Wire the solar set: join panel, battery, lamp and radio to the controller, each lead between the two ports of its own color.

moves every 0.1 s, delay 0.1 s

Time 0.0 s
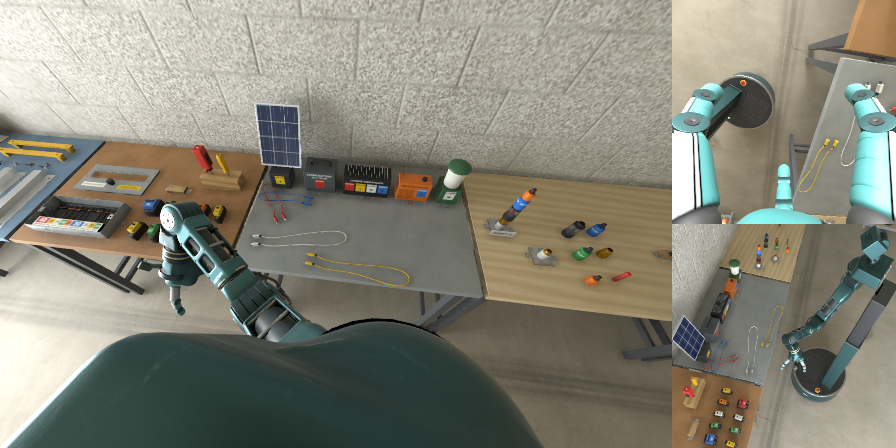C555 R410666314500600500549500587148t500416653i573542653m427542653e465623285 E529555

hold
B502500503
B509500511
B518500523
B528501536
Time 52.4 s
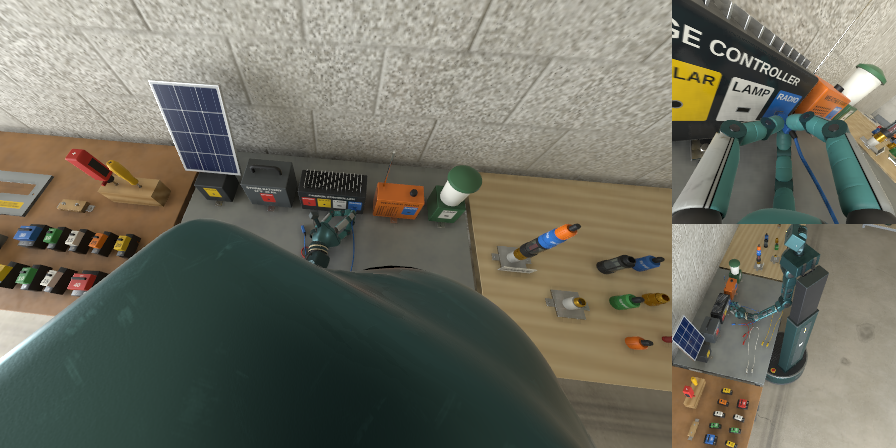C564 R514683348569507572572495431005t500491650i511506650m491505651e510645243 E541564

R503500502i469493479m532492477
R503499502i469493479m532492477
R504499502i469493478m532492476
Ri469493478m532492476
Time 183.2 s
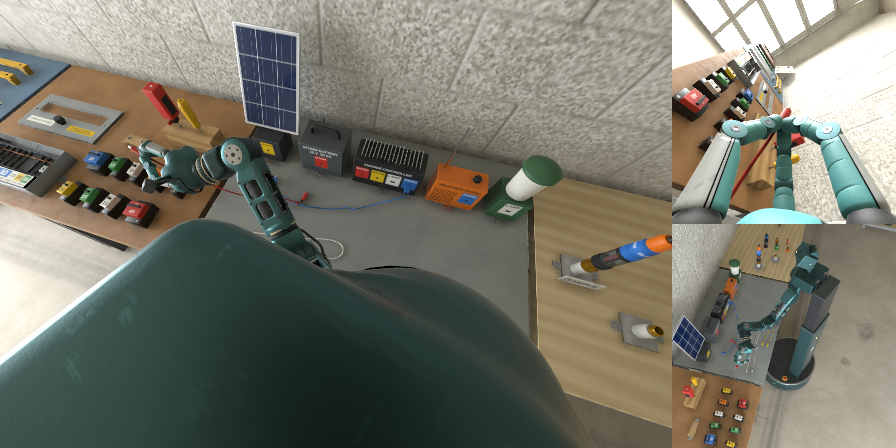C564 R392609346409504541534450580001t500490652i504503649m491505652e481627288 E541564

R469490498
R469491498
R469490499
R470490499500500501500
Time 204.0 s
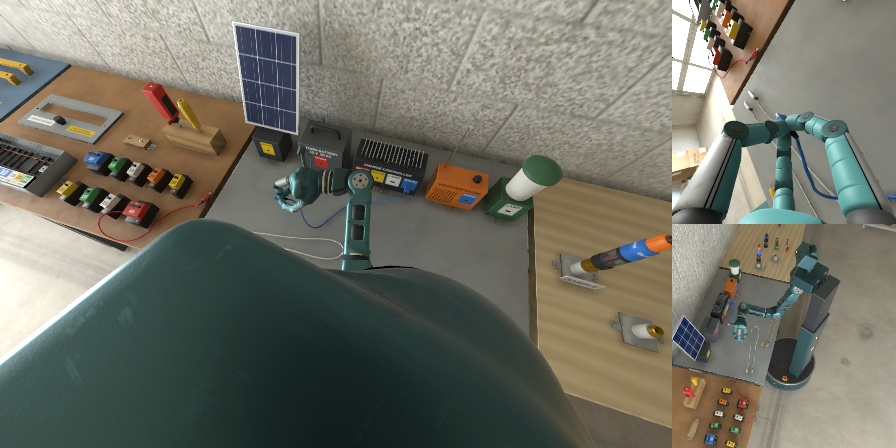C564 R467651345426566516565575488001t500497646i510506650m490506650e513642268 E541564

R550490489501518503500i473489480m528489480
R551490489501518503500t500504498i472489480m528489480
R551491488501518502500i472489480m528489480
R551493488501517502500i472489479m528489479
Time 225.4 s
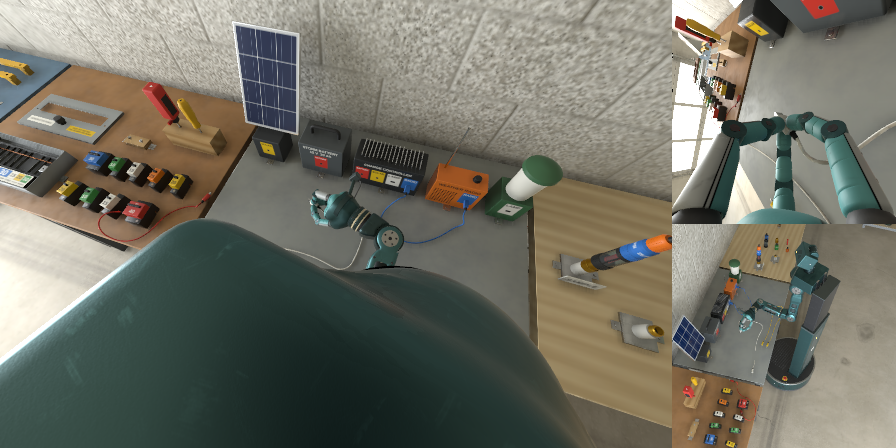C564 R493655341438556554543583463004t500492649i510506651m490506651e509645243 E541564

R559495490501514500500t500511494i471489479m529488479
R558495489501514500500i471489478m529489479
R559496489501514499500i471489478m529489478
R559496488501514498500i471489478m529489478
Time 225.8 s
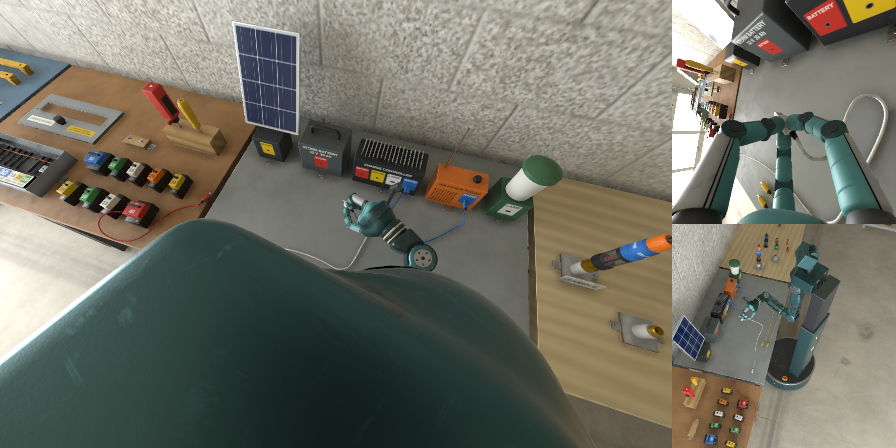C564 R517652337449555566535584458004t500492649i510506651m490506651e509645243 E541564

R559496488501514498500i471489478m529489478
R559496487502514496500i471489478m529489478
R559496487502514495500t500511494i471489478m529489478
R558497487502514492500i470489478m529489478
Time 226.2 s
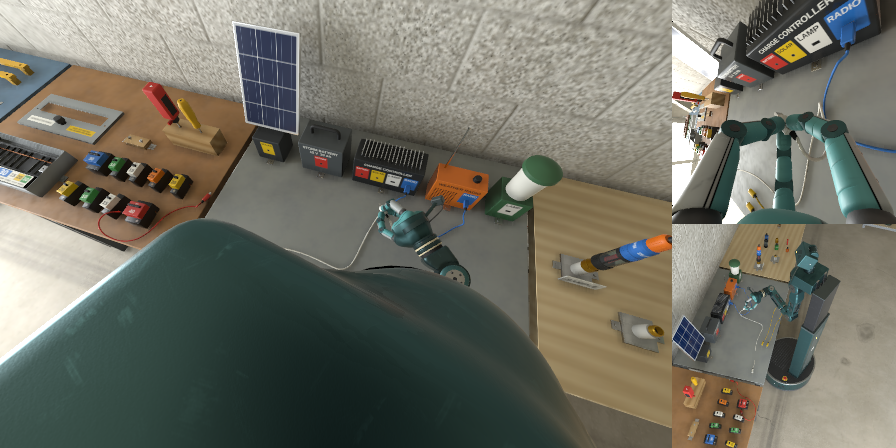C564 R542651332465555576529584453004t500492649i510506651m490506650e512645246 E541564

R558497487502514489500i470489478m529489478
R558499486502514486500i470489478m530489478
R557500486502514483500t500510495i470489478m530489478
R556502487502514478500i470489477m530489477
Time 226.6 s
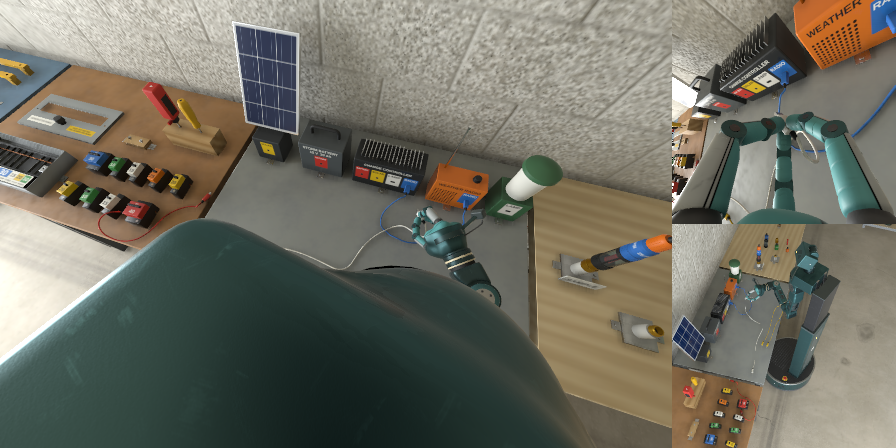C564 R566650326490555583533580450004t500492649i510506651m490506651e518645247 E541564

R554503488502513474500i470489477m530489477
R551505489501512472500i470489477m530489477
R547506491501512472500i470489477m530489477
R543508493500511471500i470489477m530489477
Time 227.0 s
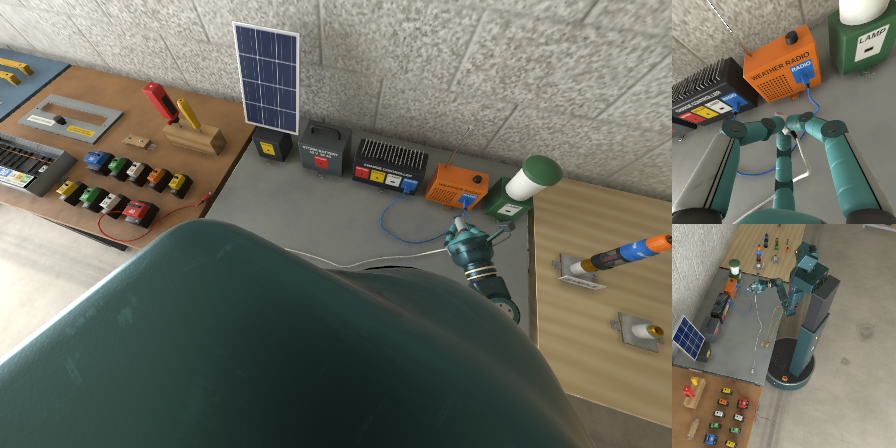C564 R589651322524551583550567445004t500492650i510506651m490506650e521644247 E541564

R540509495498510470500i470489477m530489478
R538511496497510470500i469489477m530489477
R535511498496510471500t500509495i469489477m530489477
R533513500495510471500i469489477m530489477
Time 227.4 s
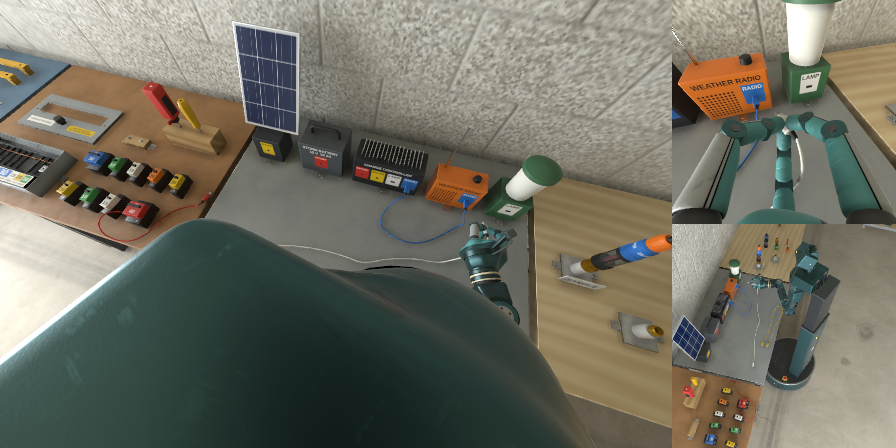C564 R608656319557534575565537434004t500492650i510506651m490506650e523644248 E541564

R531514503494510471500i469489477m530489478
R529515506494510473500t500517489i474485481m525485481
R526515510494510475500
R521516515495510480500
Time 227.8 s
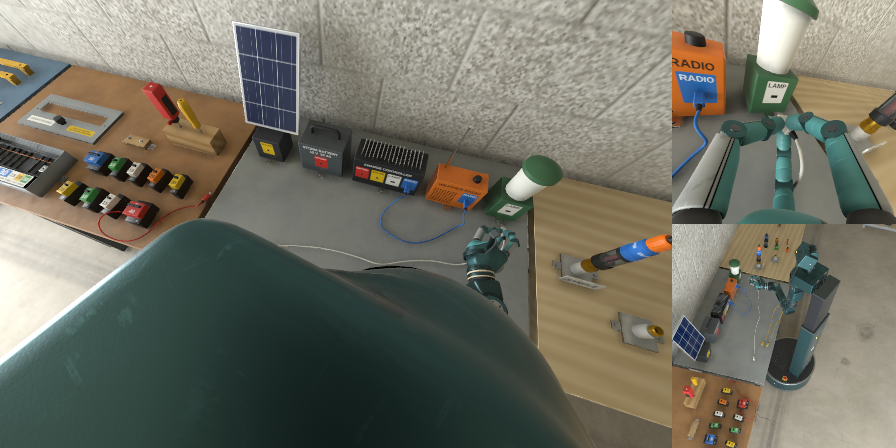C564 R619660321574516565565510424004t500493649i510506651m490506651e527643250 E541564

R516516519496508486500
R511513519497505492500
R507509516
R502505509
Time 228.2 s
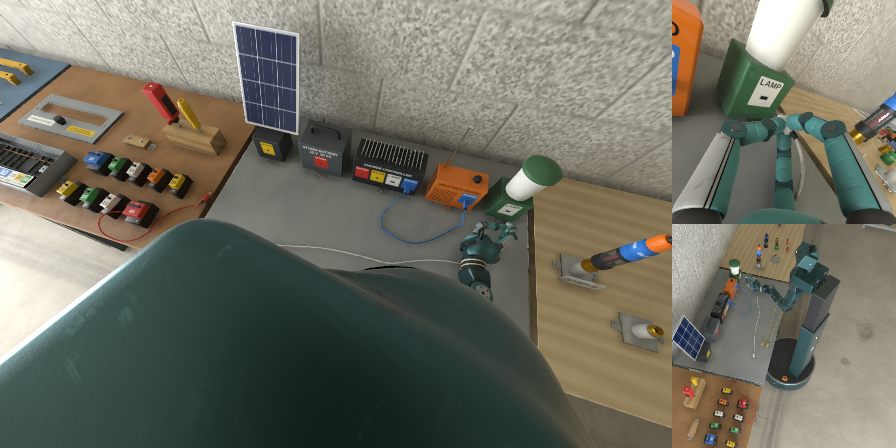C564 R626666328582505557557495418003t500493649i510506651m490506651e532642254 E541564

R500501503500500500500
hold
hold
R501500503
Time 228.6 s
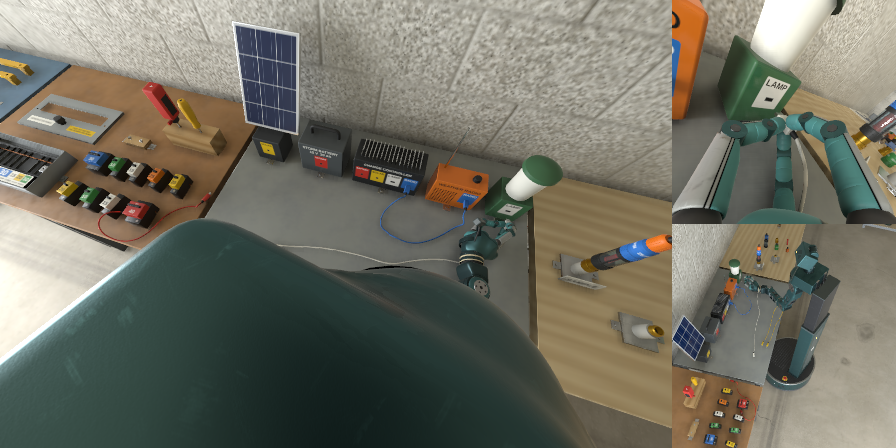C564 R626667329582505557557495418003t500493649i510506651m490506651e532641255 E541564

R501500507
R502499510
R502499511499500500500
R502500510
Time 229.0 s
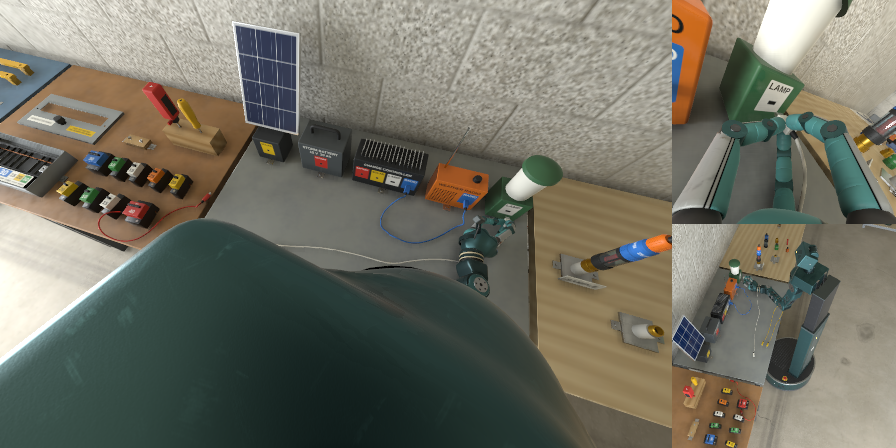C564 R627666332582505557557495418003t500493649i510506651m490506651e534641257 E541564

R502500509
R502500507
R502500505
R501500504
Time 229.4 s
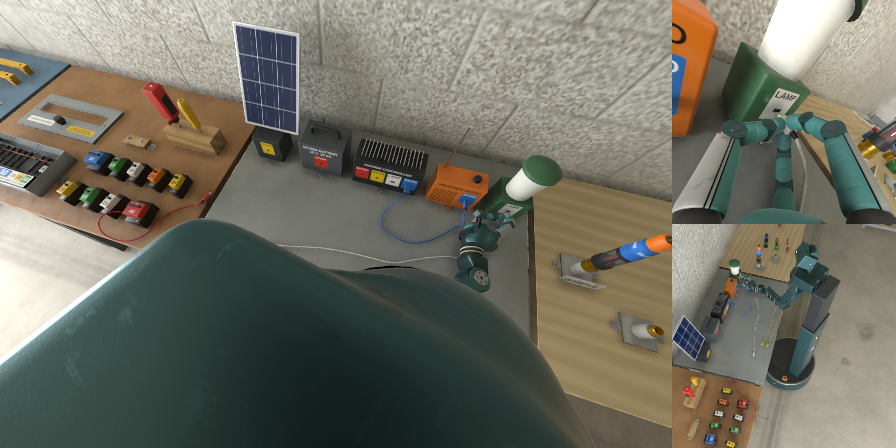C564 R627667335582505557557494418003t500493649i510506651m490506651e536640258 E541564

R501500503
R501500502
R502500501
R503500501
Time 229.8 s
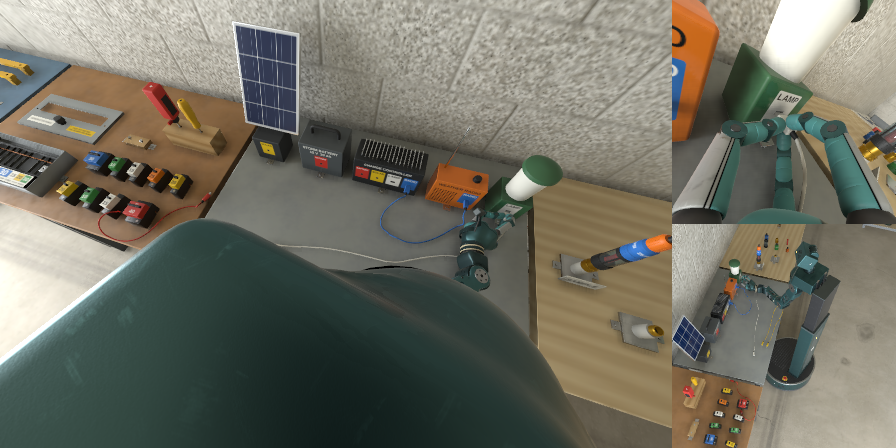C564 R628666336582505557557494418003t500493649i510506651m490506651e537639259 E541564

R503500500
R503500500
R504500500
hold
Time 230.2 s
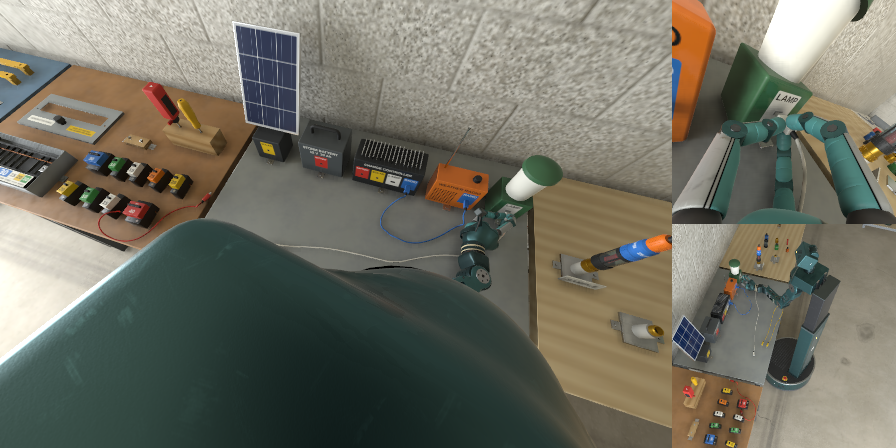C564 R629667336582505557557494418003t500493649i510506651m490506651e537639259 E541564

R504500501
hold
hold
R503500501500498500500t500518488i470483475m529483476
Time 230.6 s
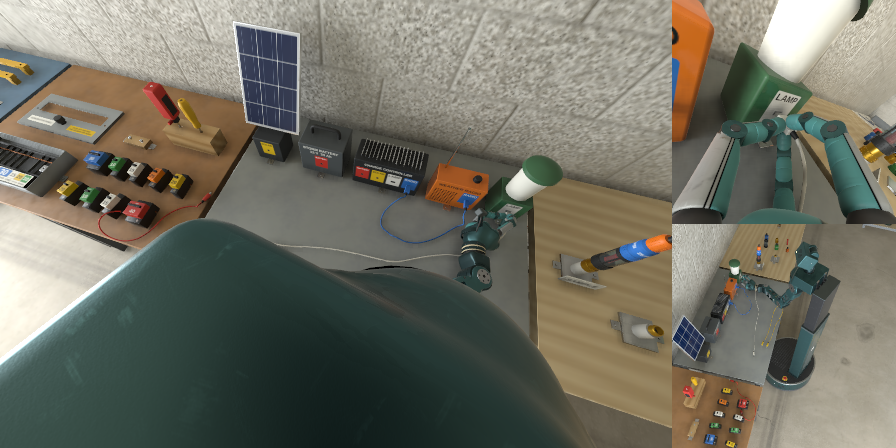C564 R629667336582505557558494419003t500493648i510506651m490506651e538639260 E541564

R502501501499496499500t500521486i467481471m532481472
R502502502499495498500t500521485i467481470m533481471
R501502503499495498500
R501501504500497502500
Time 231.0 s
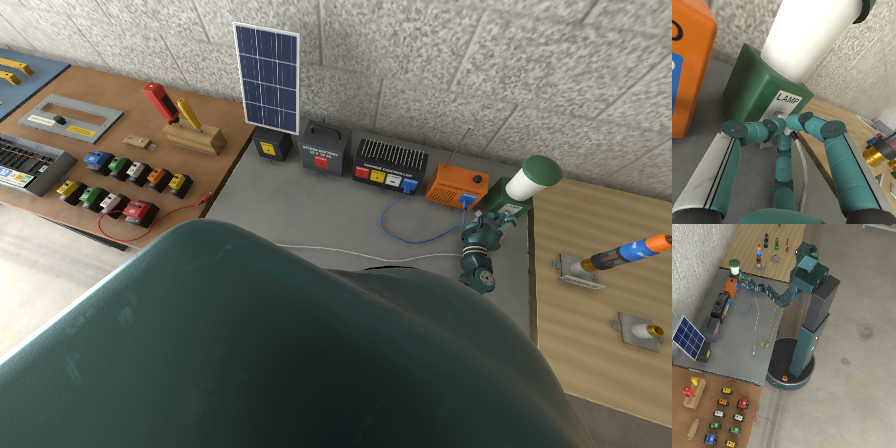C564 R629667337579504562562493422002t500494648i510506651m490506651e540638260 E541564

R501500505501498506500
R501501505500499502500
R502502505498500495500
R502502505498500496500
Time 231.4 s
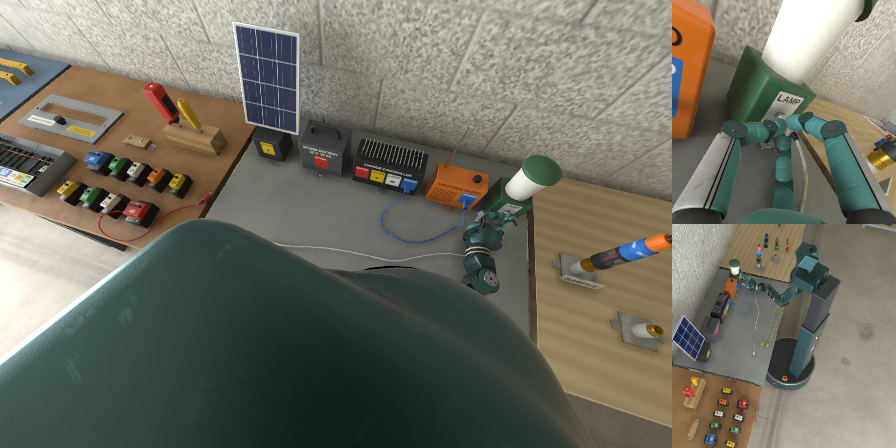C564 R629667337577506563564494423002t500495648i510506651m490506650e541638260 E541564

R502501505500500501500
hold
hold
R502501505498499496500
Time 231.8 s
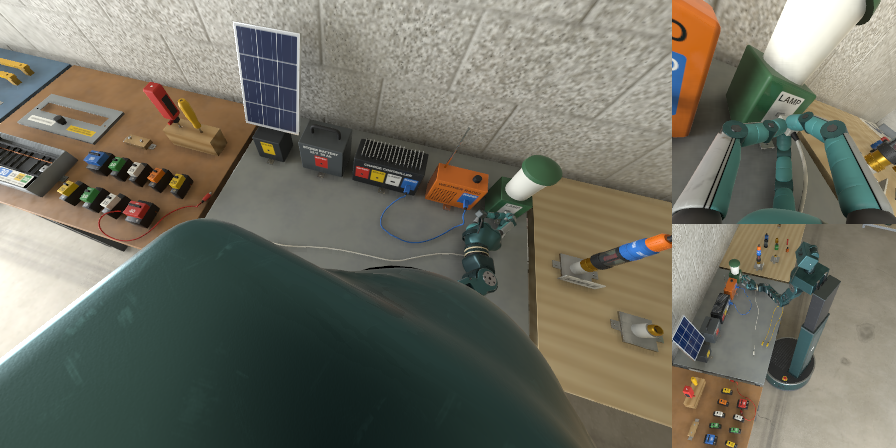C564 R629667338578505563563493423002t500495647i510506651m490506650e541638260 E541564

R502502506498499494500
R503501507501499503500
R503499507504500512500
R503500507501500506500
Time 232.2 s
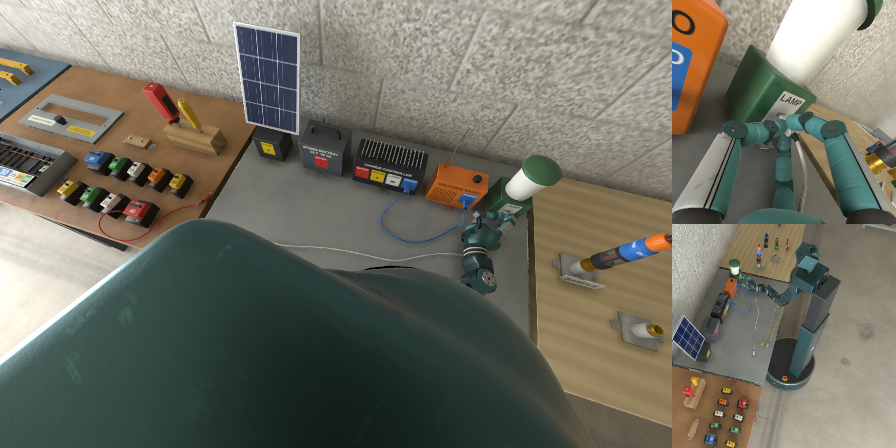C564 R629667338577507563563496423001t500496647i510506651m490506650e541638261 E541564

R503502507498499495500
R503502507
R503501507499500499500
R503500507500500502500
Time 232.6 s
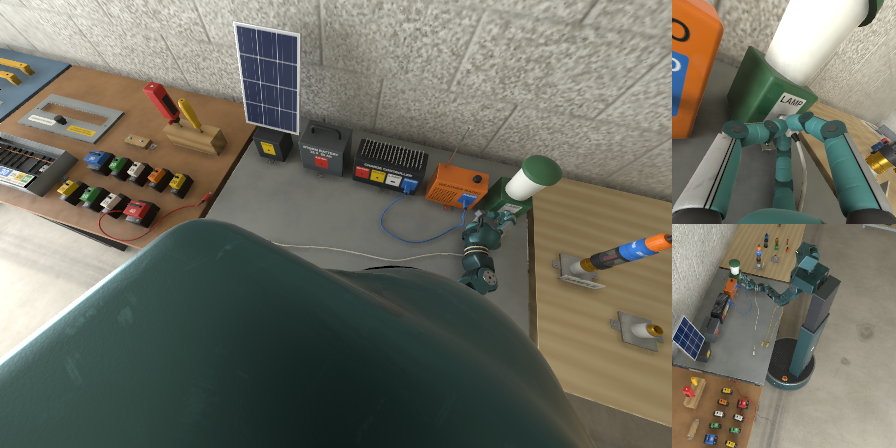C564 R629667338577504563563493423001t500496647i510506650m490506650e542638261 E541564

hold
hold
R504501508t500522483i463479464m537479464
R504501509t500524481i461477459m540477459
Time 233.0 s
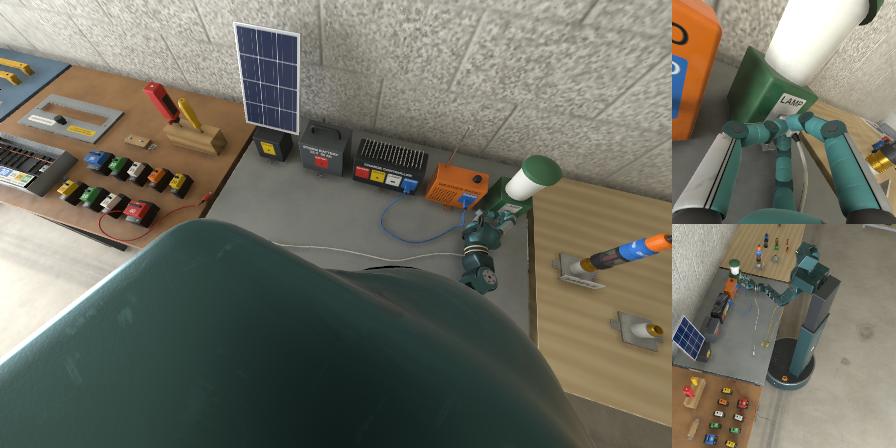C564 R629667339578505563563494423001t500497647i510506650m490506650e542638261 E541564

R505501510t500525480i460477457m540477458
R506501510
R506501510t500523481
R507501510
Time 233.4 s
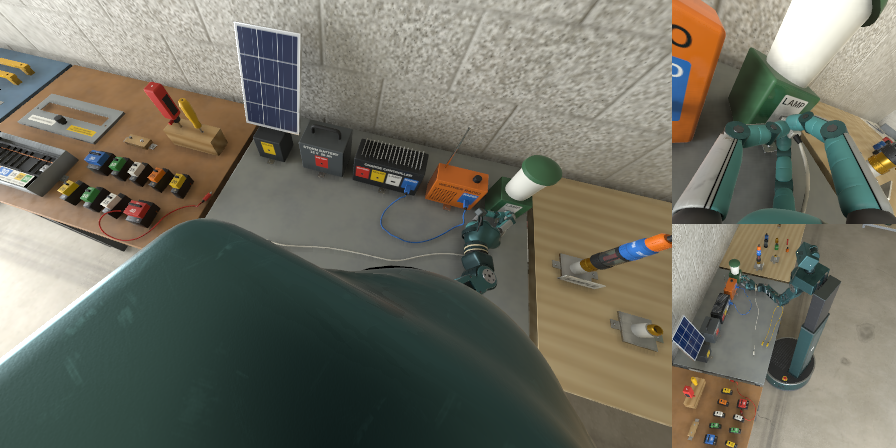C564 R629667340577505563563494423000t500499645i510506650m490506650e543637262 E541564

hold
hold
hold
R504500504
R502500502
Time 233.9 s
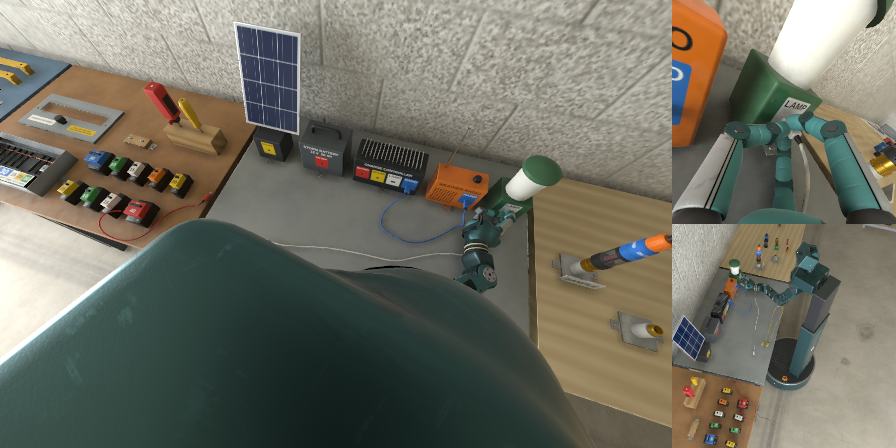C564 R629667340577505563563494423000t500500645i510506650m490506650e543637262 E541564

R501500500
R500500499
R500500498
hold
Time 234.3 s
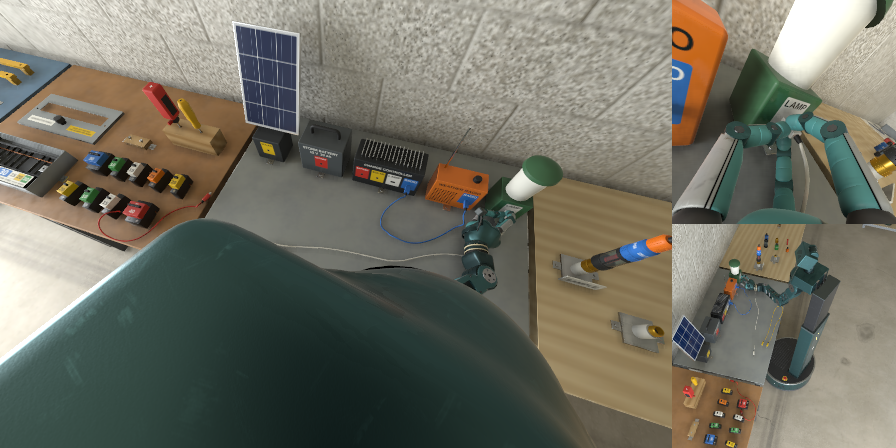C564 R629667339577505564564494423000t500500645i510506651m490506650e541637261 E541564

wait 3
Rt500518486i463478463m537478463
R500501499t500504497i477487483m523487483
Rt500486505i499500498m501500498
Rt500479508i508505502m492505502
Rt500478508i509505502m491505502
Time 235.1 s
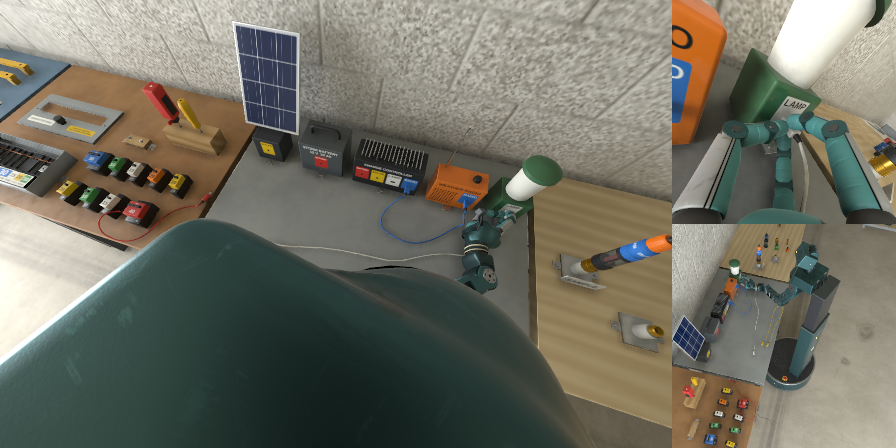C564 R629667339577505563564494423010t500488649i512507651m488507651e541637261 E541564

Rt500490503i509505502m491505502
Rt500491503i504502501m496502501
R500500503t500492503i501500500
Rt500491503i498499500
R499500503t500490504
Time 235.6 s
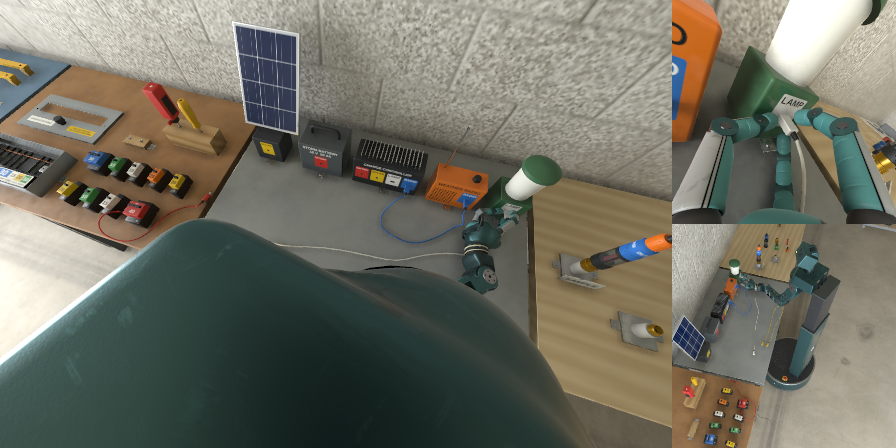C564 R629667339577506563563494423023t500483650i519511653m482510652e541638261 E541564

R499499503t500489504m498501501
R499499502t500489504
R498498502t500488504
R498497501t500488504
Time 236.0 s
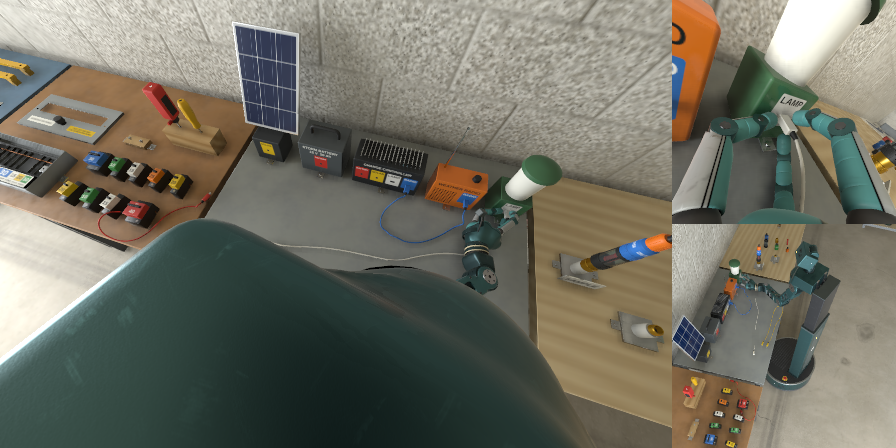C564 R629667338577506563563494423024t500481651i518510653m481511653e540638260 E541564

R496496498499499500500t500482504i505503500m496502500
R493494493497500501500t500477503i508505500m493504500
R488491491495500501500t500479502
R483488492494499502500t500485501
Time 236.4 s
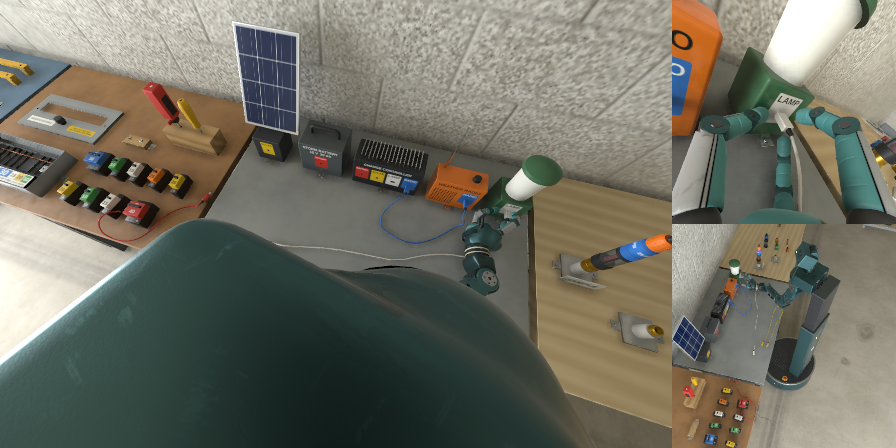C564 R626665335577509563563491423046t500463654i524514653m475514653e535640257 E541564

R481487493494500502500
R483489495495500502500t500508499
R487492498497500501500t500512498m500500499
Rt500511498
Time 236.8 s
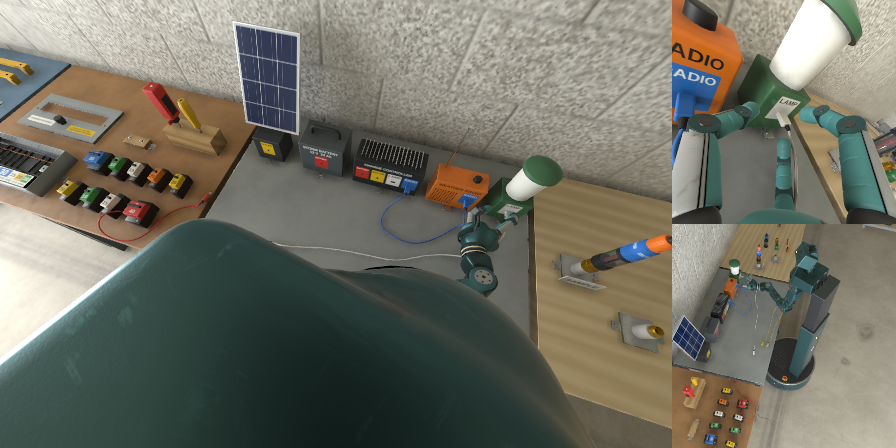C564 R620660333577515562564488424047t500464653i526515653m474515653e528643254 E541564

Rt500506499
hold
hold
R493492501498499500500i499499499
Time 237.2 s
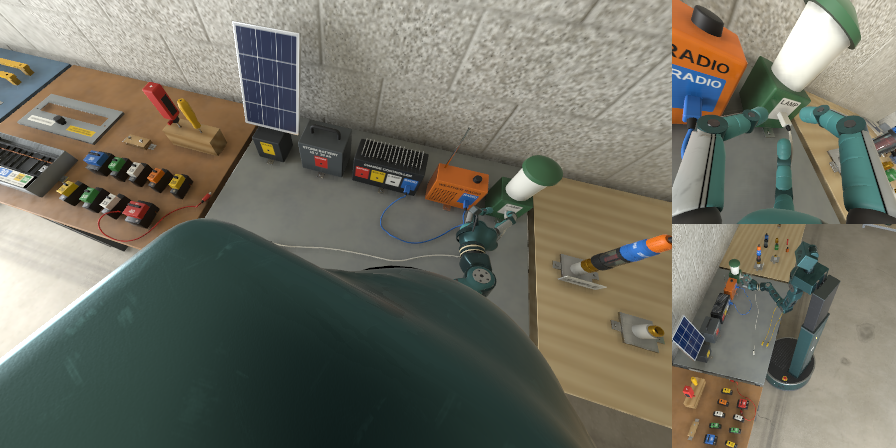C564 R619660333577515562564488424043t500470652i526515653m474515652e528643253 E541564

R484486503497497501500t500509497i487492495m512493496
R472485508495496503500t500502500i498499500m501499500
R462488513493495505500t500508497i490494496m510494496
R452490516492495506500t500498502i504503502m497502502
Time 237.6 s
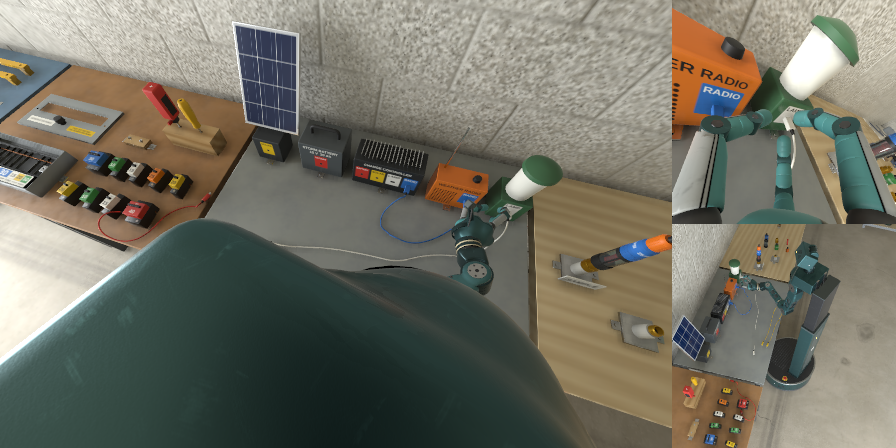C564 R606655337572524565569485429026t500477650i517510650m482511650e522644252 E541564

R446492515493496507500
R442494513495497508500t500496502
R442494510497497508500
R442495508501496509500
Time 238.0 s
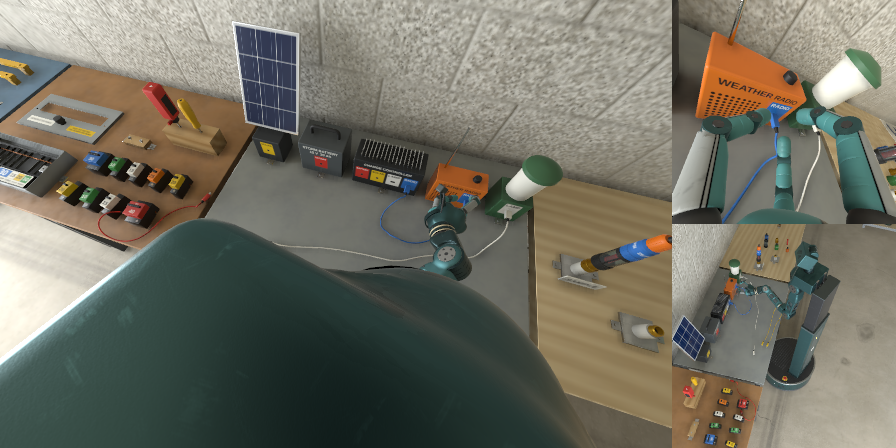C564 R586652341567535566573487433036t500473653i523513652m477513652e513645248 E541564

R442496506504496511500
R442499504506495513500
R441502502506493516500
R442505498504491518500
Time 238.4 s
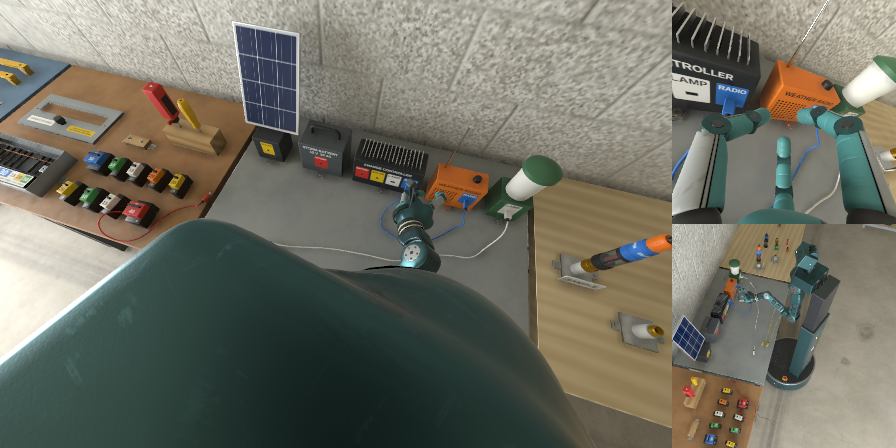C564 R561652343555542572578505438037t500473653i523513652m477513652e506645239 E541564

R444507494500489520500
R445510490495486521500
R446511487491484521500
R447511485489484520500
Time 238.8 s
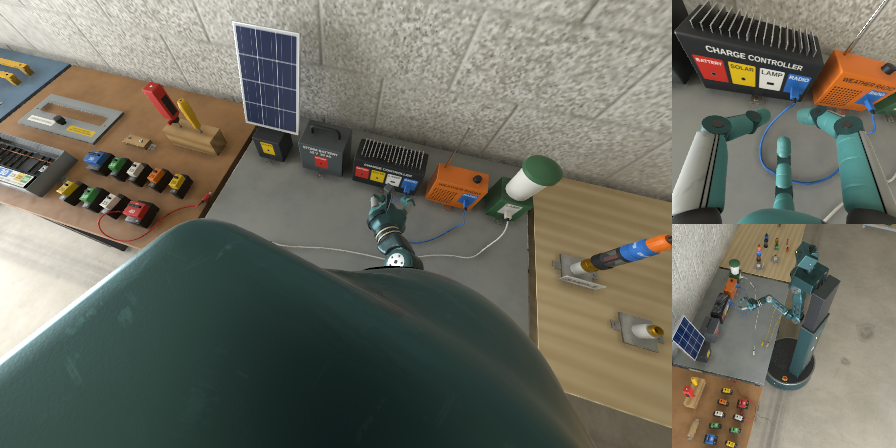C564 R535657339523560576584527453037t500473653i523513652m477513652e502644233 E541564

R447510484487483519500
R446509484487483517500
R446508484488484516500
R446506484489484516500
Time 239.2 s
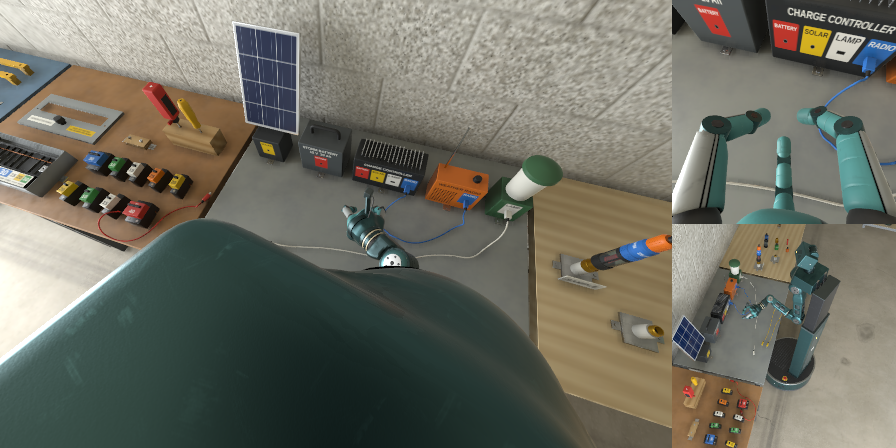C564 R514660333495573568585539465037t500473653i523513652m477513652e503644231 E541564

R446504484490484516500
R446503484490485516500
R445503483490485515500
R446501483490485515500
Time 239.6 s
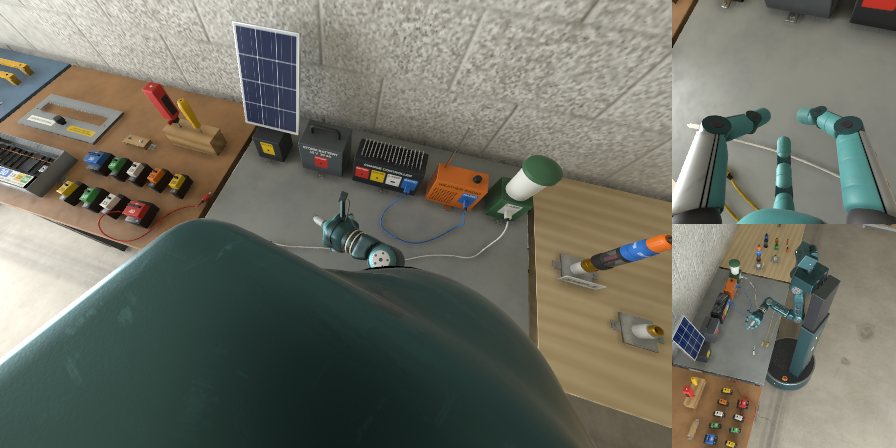C564 R491662325465578552581553476037t500473653i523513652m477513652e505644231 E541564

R447500482490485515500
R448500482490485515500
R450500483490486515500
R457500486491488513500
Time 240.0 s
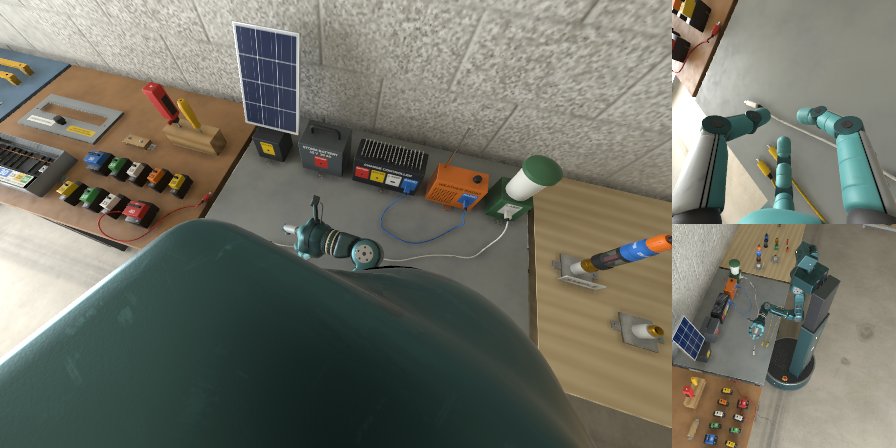C564 R469662317441574531573566483037t500473653i523513652m477513652e508644232 E541564

R464500488492490510500
R472500492494492508500
R479500494496494506500
R488500497498497503500
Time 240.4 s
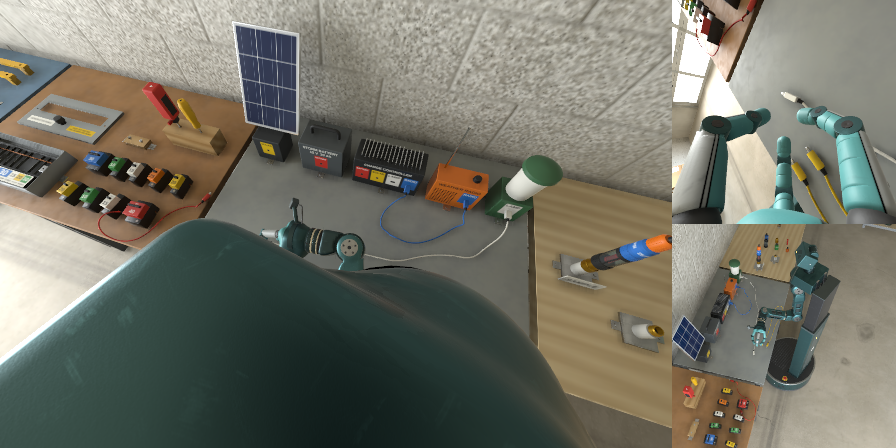C564 R456662313429569517567573485037t500473653i523513652m477513652e510645235 E541564

R496499499499499501500
hold
hold
R498502504500497500500t500503500i498499500m502499500
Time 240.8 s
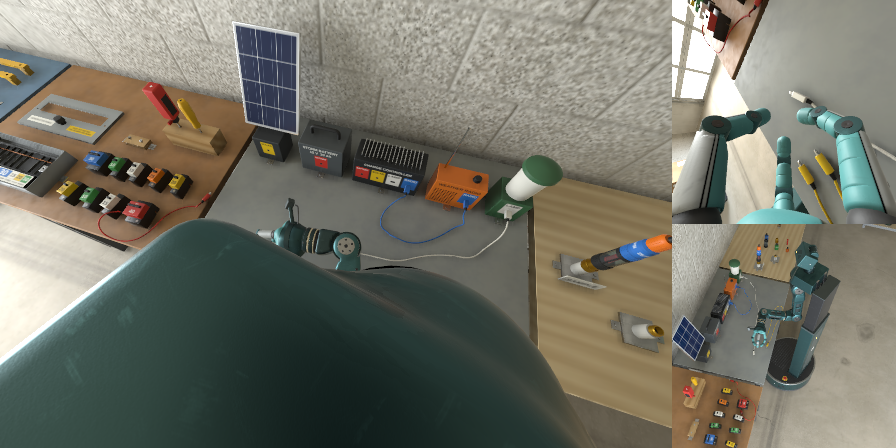C564 R455662312429568515567573486037t500473653i523513652m477513652e510645236 E541564

R495504509500494500500t500505500i496498500m504498500
R492507513500491500500t500505500i496498500m504498500
R490511515500489500500t500503499i496498499m504498499
R490515515500489500500t500507497i491495496m509495496
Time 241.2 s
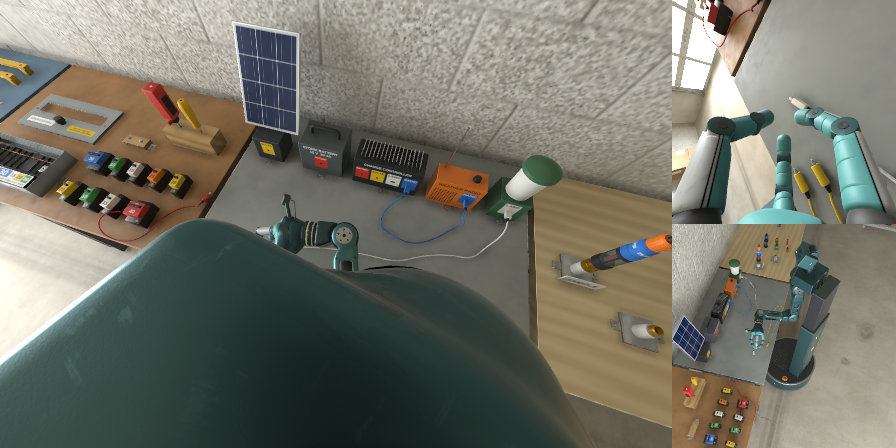C564 R452664317427568507568573493027t500478652i519511652m481511652e510645246 E541564

R490518513500490500500t500502499i498499499m502499499
R492519509500493500500t500506498i494496497m506496497
R495518505500496500500t500497502i504502502m496502502
R498514501
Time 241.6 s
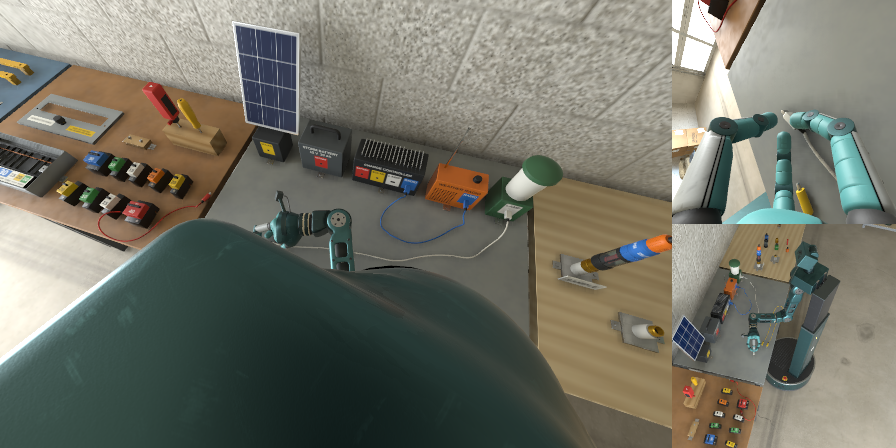C564 R449672320427568499568573500016t500483651i514508650m486508650e509644255 E541564

R499510500
R500506500
hold
hold
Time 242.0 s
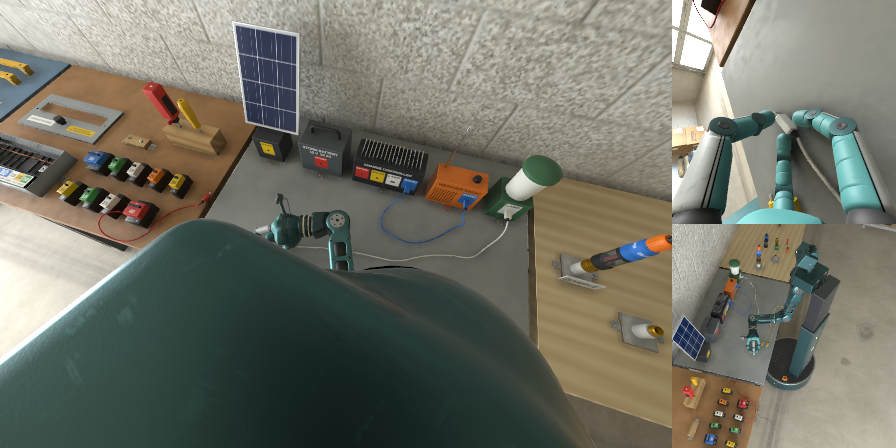C564 R448675321427568499568573501025t500479653i518510652m482510652e509644256 E541564

Rt500503500i499499501m501499501
Rt500505500i497498501m503498501
R500502500t500505500
Rt500504500i496498500m504498500
Rt500504498i496497498m505497498
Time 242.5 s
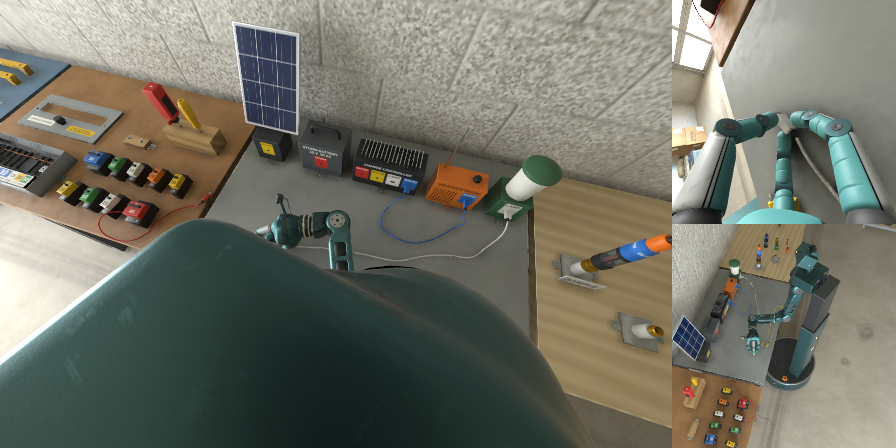C564 R448675321427568499568573501014t500485653i514508652m486508652e509644256 E541564

Rt500509496i490494495m511494495
Rt500513494i484491491m516491491
Rt500512494i484491490m516491490
R500501500t500510495
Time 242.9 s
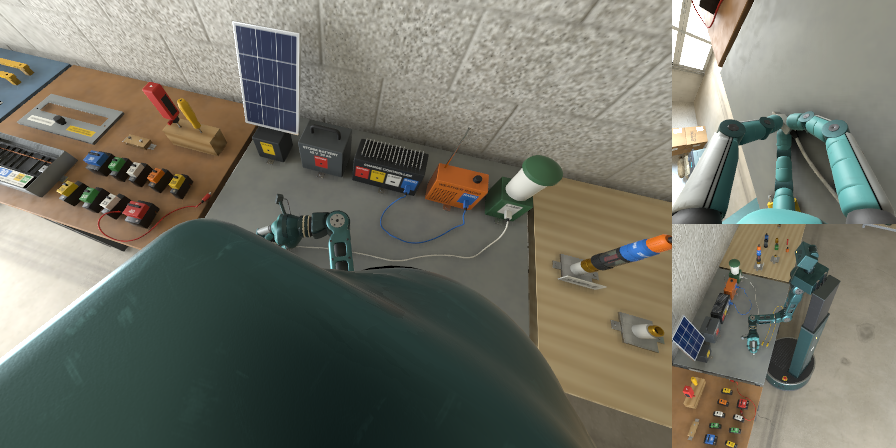C564 R448675321427568499568573501006t500490650i511506651m489506651e509644256 E541564

Rt500508496i487492492m513492492
Rt500506497i488493493m512493493
Rt500507497i486492492m514492492
Rt500508496i485492491m515492491
Ri485492491
R500499500t500509495m515492490
R500496500
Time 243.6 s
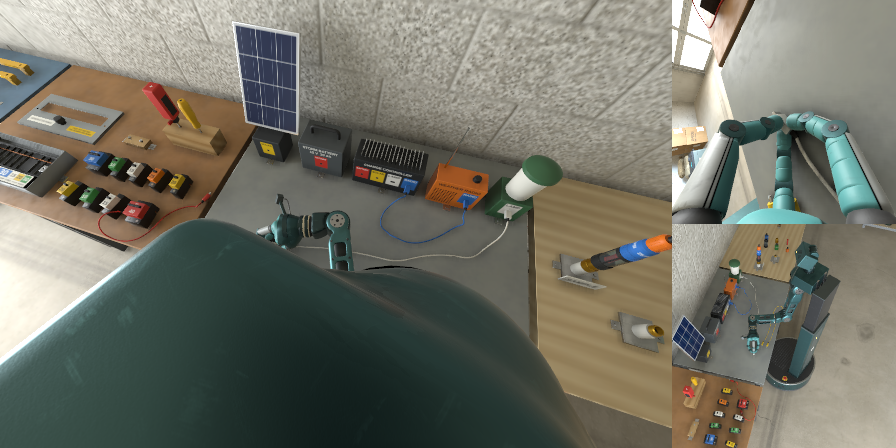C564 R448675321427568499568573501006t500490650i511506651m489506651e509644256 E541564

R500493500
R500490499t500507496i484492490m516492490
R500486499i484492490m516492490
R500485500i484492490m516492490
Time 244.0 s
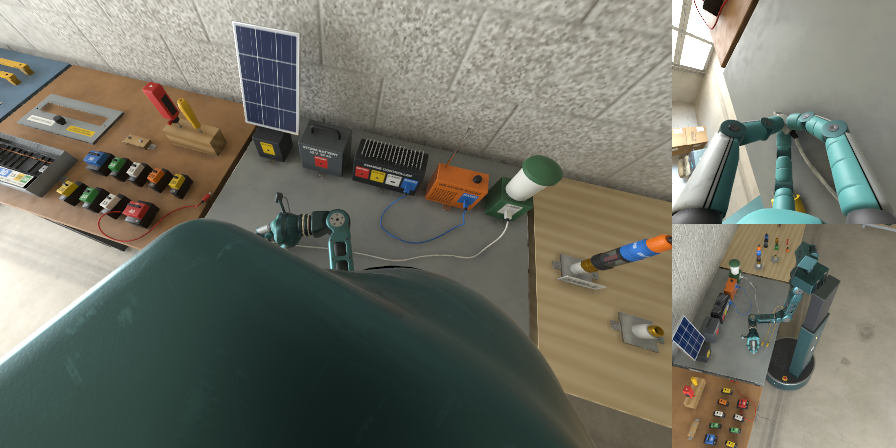C564 R448672320427568499568573500006t500491650i511506651m490506651e509644255 E541564

R500490500i484492490m516492490
R500496500t500507497i484492490m516493490
Ri484492490m516493490
Ri484493490m516493490
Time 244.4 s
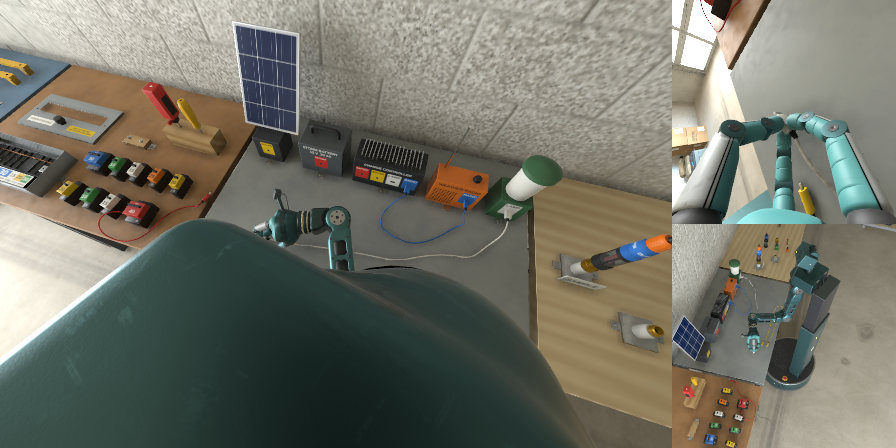C564 R448668320427568499568573501006t500491650i511506651m490506651e509644255 E541564

R501499501t500509495i480491488m519491488
R507495506500502501500t500514491i474487481m525488481
R514490512501506501500t500515491i474487481m526487481
R525488517501511502500i474487480m527487480
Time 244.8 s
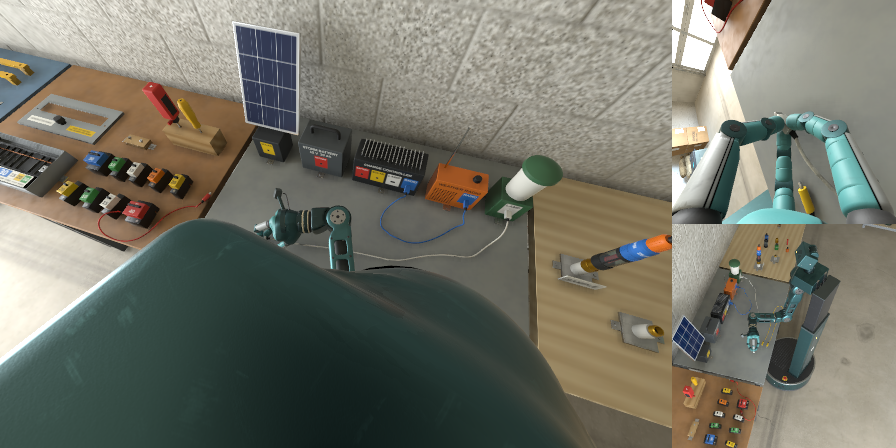C564 R451666323426568502568574498004t500492649i510506651m490506651e509644256 E541564

R534488518501515503500i473487480m527487480
R543488519501520504500i473487480m527487480
R548488521501523503500t500513492i473487480m527488480
R551490521501524503500i473488480m527488480
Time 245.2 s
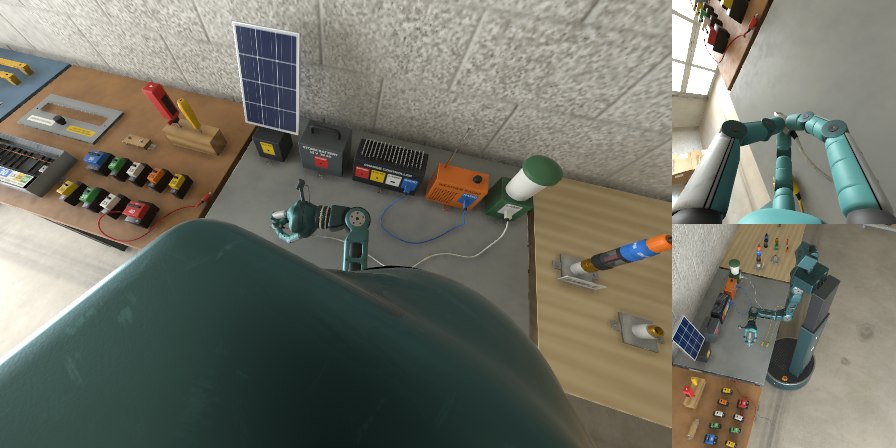C564 R465662330426564519563577485004t500492649i510506651m490506651e511645250 E541564

R552491520502524503500i473488480m527488480
R552493519502525503500i473488480m527488480
R552493519501525502500i473488480m527488480
R550495518501524502500i473488480m527488480
